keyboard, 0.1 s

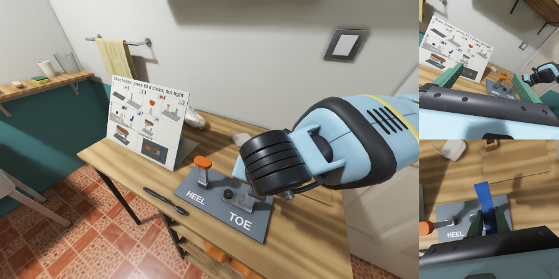R 126 332 227, 21 87 46, 90 1 -43, 26. L -360 172 156, 58 7 81, 79 -26 -55, 110. Base. Camera 465, 0 64 77, 100 0 0

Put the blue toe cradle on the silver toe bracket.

R> a2 s3 e1 x26
